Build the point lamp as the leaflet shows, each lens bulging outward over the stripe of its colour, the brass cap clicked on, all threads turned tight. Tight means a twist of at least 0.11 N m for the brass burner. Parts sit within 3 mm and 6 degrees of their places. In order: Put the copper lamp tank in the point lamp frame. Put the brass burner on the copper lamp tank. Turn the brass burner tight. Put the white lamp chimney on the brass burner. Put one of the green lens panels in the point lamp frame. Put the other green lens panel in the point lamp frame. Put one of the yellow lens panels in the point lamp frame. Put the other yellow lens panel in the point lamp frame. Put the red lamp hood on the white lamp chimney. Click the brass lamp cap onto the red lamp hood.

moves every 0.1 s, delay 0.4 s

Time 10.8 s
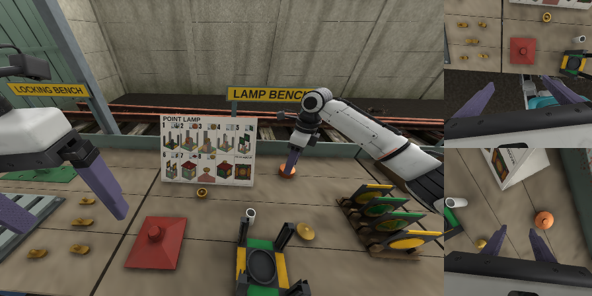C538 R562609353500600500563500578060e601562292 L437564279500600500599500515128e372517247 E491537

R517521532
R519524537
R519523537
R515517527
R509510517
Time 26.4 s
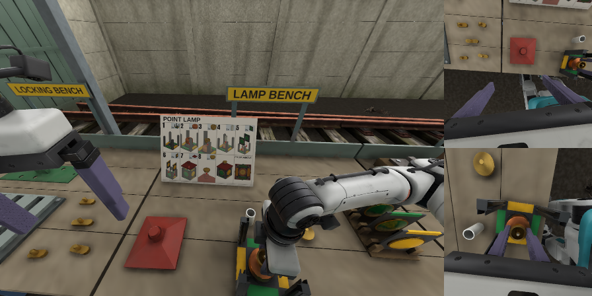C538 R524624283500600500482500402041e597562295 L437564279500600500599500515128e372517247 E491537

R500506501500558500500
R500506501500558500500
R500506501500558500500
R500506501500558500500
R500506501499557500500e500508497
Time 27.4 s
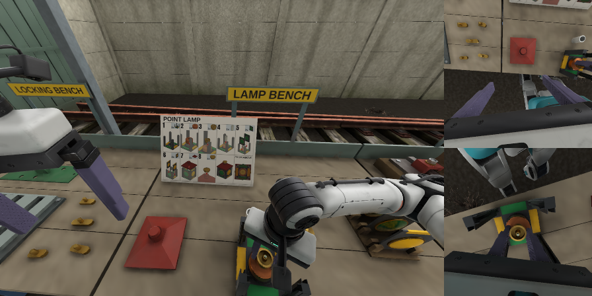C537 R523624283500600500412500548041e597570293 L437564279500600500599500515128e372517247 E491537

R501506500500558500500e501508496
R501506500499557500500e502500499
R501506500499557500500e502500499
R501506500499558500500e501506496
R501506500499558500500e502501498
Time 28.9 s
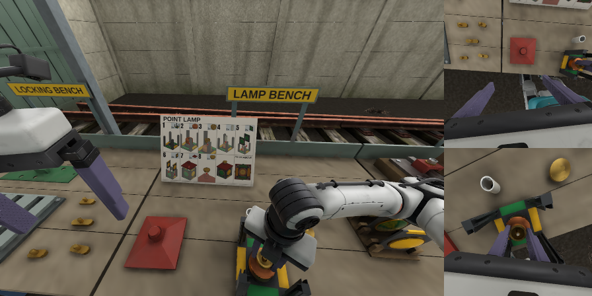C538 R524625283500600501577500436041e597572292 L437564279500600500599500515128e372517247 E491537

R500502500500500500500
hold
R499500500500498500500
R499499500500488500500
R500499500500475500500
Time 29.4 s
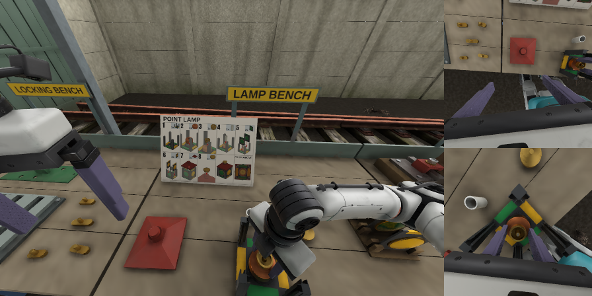C538 R524625283500600500550500413054e597574291 L437564279500600500599500515128e372517247 E491537

R500500500500460500500
R500500500500449500500
R500499500500445500500
R500499500500443500500
R500499500500443500500e501489504
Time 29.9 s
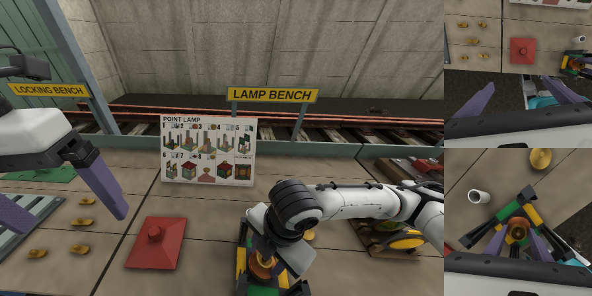C538 R523625283500600500566500425054e597573291 L437564279500600500599500515128e372517247 E491537

R500500500500443500500
R500500500500443500500
R500499500501443500500
R500499500501443500500
R500500500500443500500
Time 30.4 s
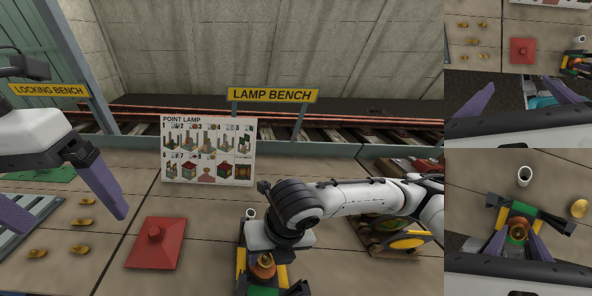C538 R523625283500600500598500518054e597568293 L437564279500600500599500515128e372517247 E491537

R501501500500443499500e500490503
R500500500501443500500
R500500500500443500500
R500500500500443500500
R500500500500443500500
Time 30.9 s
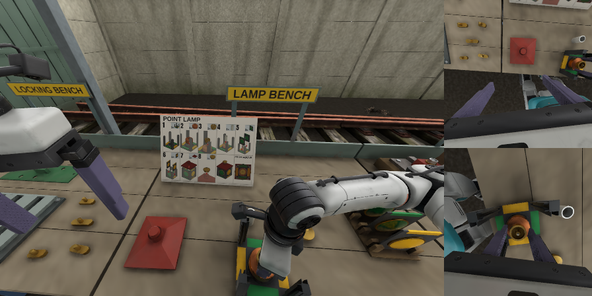C538 R523624283499600500530500595054e598564294 L437564279500600500599500515128e372517247 E491537

R500500500501443500500
R500500500501443500500
R500500500500443500500
R500500500500443500500
R500500500500443500500e500491502
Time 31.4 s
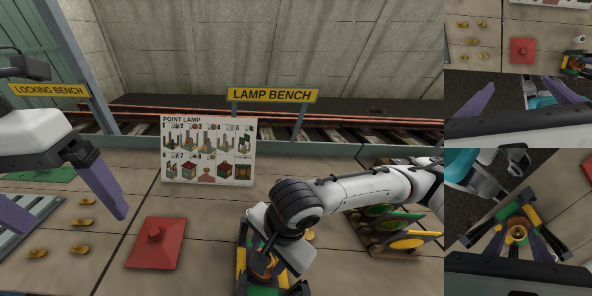C538 R523625283500600500438500579054e598560295 L437564279500600500599500515128e372517247 E491537

R500500500500443500500
R500500500500443500500
R500500500500443500500
R500500500500445500500
R500500500500453500500
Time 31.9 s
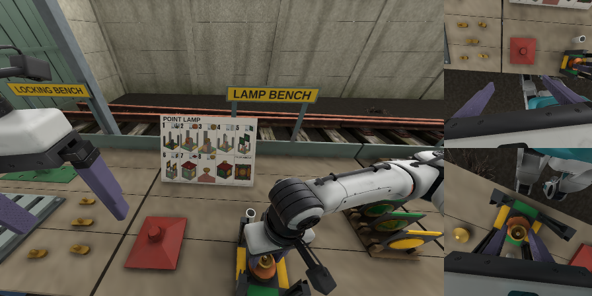C538 R524624283500600500404500471054e597557296 L437564279500600500599500515128e372517247 E491537

R500500500500464500477
R500501500500480500500
R500501500500493500500
hold
hold
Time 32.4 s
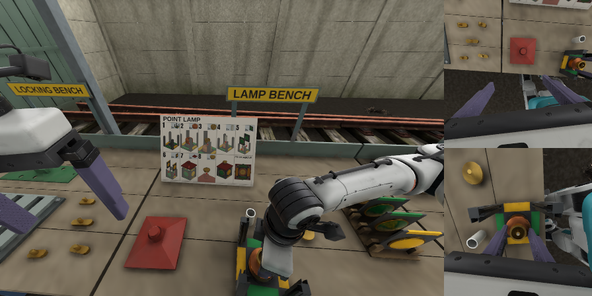C538 R524624283500600500474500403054e597554297 L437564279500600500599500515128e372517247 E491537

hold
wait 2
R500503500500512500500
R500506500500526500500
R500506500500541500500e502506499
R500506500500552500500e501507499
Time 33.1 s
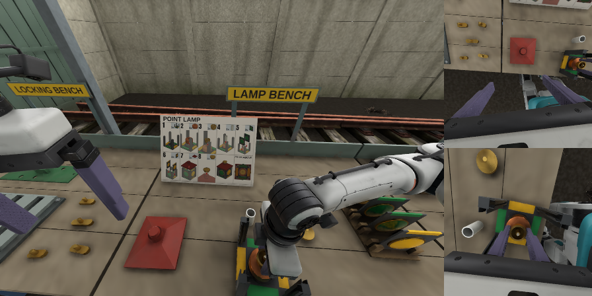C538 R524625283500600500492500400041e597553297 L437564279500600500599500515128e372517247 E491537

R500506500500557500500e501507499
R500506500500558500500
R500506500500558500500
R500506500500557500500
R500506500500558501500
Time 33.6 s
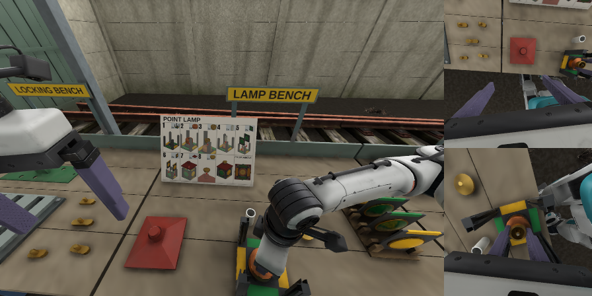C538 R524625283500600500440500420041e597555297 L437564279500600500599500515128e372517247 E491537

R500506500500558500500
R500506500500558500500
R500506500500558501500
R500506500500558500500e501508498
R500506500499558500500
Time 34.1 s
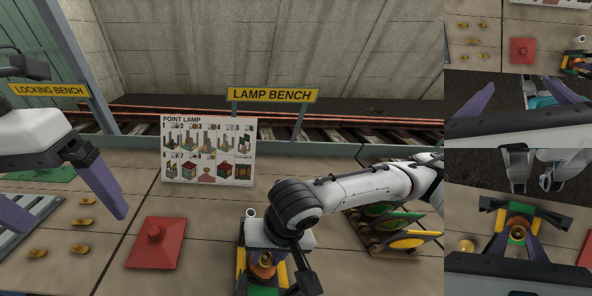C538 R524625283500600500401500516041e598559296 L437564279500600500599500515128e372517247 E491537

R500506500499558501500
R500506500500558500500
R500506500500558500500
R500506500500558500500
R500506500499558500500
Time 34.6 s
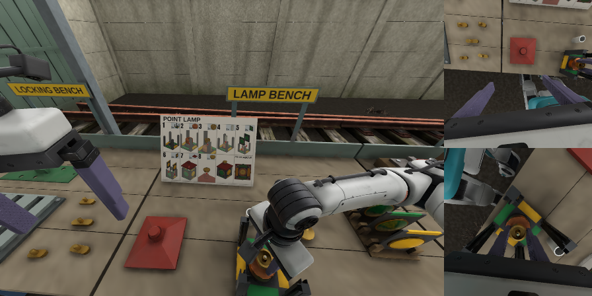C538 R523625283500600500468500595041e597563295 L437564279500600500599500515128e372517247 E491537

R500506500499557501500e502508495
R500506500500557500500
R500506500500558500500
R500506500499558501500
R500506500499558501500
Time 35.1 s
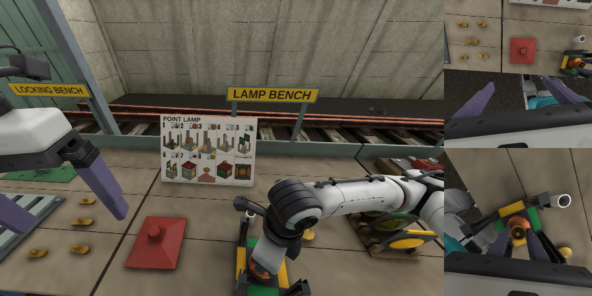C538 R523625283500600500569500573041e597568293 L437564279500600500599500515128e372517247 E491537

R500506500500558500500e501502499
R500506500500556500500e502498500
R500504500500548501500e502503497
R500502500500538501513e501505497
R500502500500522500500
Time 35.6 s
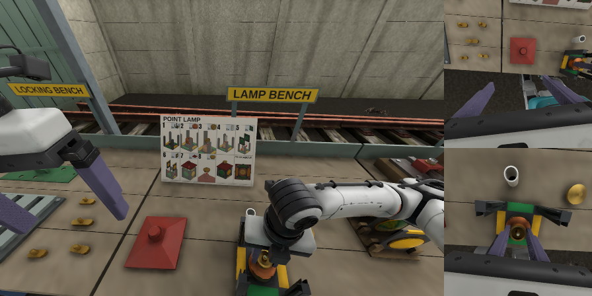C538 R524625283500600500599500484041e597573291 L437564279500600500599500515128e372517247 E491537

hold
R500501500500501501500
R500500500500498501500
R500500500500490500500
R500499500500479500500
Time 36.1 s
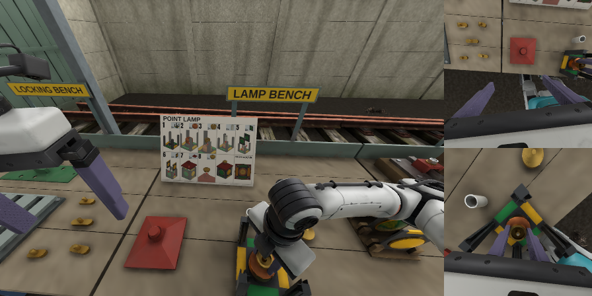C538 R524625283500600500552500415042e596573292 L437564279500600500599500515128e372517247 E491537

R499498500500466500500
R500499500500457500500
R500499500500453500500
R500499500500452500500
R500500500500452500500
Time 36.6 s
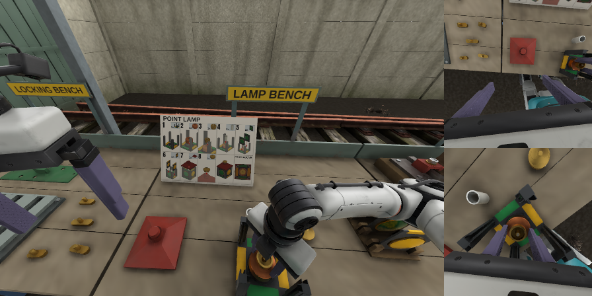C538 R524625283500600500564500423054e597572291 L437564279500600500599500515128e372517247 E491537

R500500500500452500500e501490503
R500500500500452500500
R500500500500453500500
R500501500500460500500
R500500500500469500477
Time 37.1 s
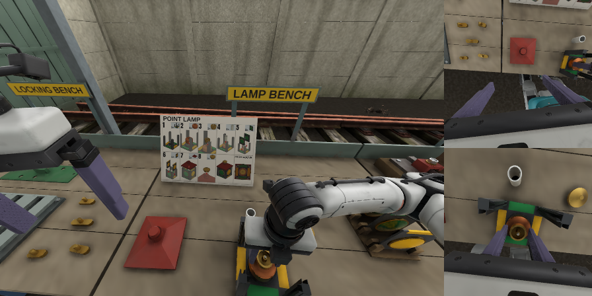C538 R523625283500600500599500490054e597569293 L437564279500600500599500515128e372517247 E491537

R500500500500483500500
hold
hold
R501500500500500500500
R500500500
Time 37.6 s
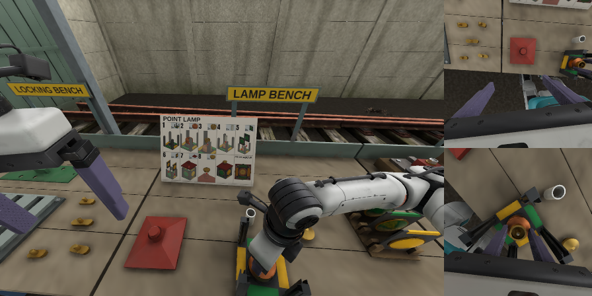C538 R523625283500600500571500570054e597565294 L437564279500600500599500515128e372517247 E491537

R500501500500502500500
R500505500500510500500
R500509500500521500500
R500510500500534500500
R500510500500544500500
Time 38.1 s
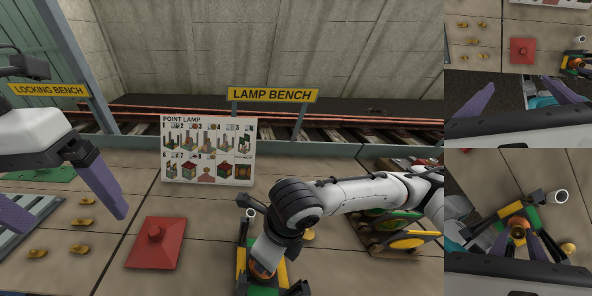C538 R524625283500600500568500574041e598565294 L437564279500600500599500515128e372517247 E491537

R500510500499548500500e500511496
R500510500499549500500e500510496
R500509500499549500500e500510496
R500509500499549500500
R500509500499549500500
